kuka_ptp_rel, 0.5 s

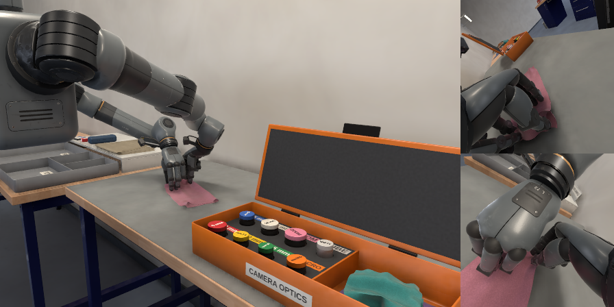R joints 73 3 -77 38 110 -47 -41, 605 151 26, -14 3 -99, 24 97 0, 0, tips 15 39 125, 24 53 126, 6 53 125, -14 43 56. L joints 53 52 -79 65 -48 63 73, 526 139 20, -1 -10 -99, 29 95 -10, 36, tips 17 -3 123, 24 -55 125, 6 -55 125, -13 -40 67. Torso joints 736. Camera -159 -885 397, 67 71 -21, 73 -68 0

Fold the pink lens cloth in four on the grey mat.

R: PTP_REL {A1 0.00, A2 0.08, A3 -0.04, A4 0.14, A5 -0.01, A6 0.03, A7 0.06}
R: GRIP(0.5)
L: PTP_REL {A1 -0.33, A2 0.01, A3 0.25, A4 0.43, A5 0.33, A6 -0.41, A7 0.15}
L: GRIP(16.4)
L: SET_thumb({thumb_x 1.1, thumb_y -6.9, thumb_z -0.2})
L: SET_index({index_x 0.1, index_y 7.0, index_z -1.6})
L: SET_middle({middle_x 0.0, middle_y 5.5, middle_z -1.9})
L: SET_ring({ring_x 0.0, ring_y 0.0, ring_z -2.6})
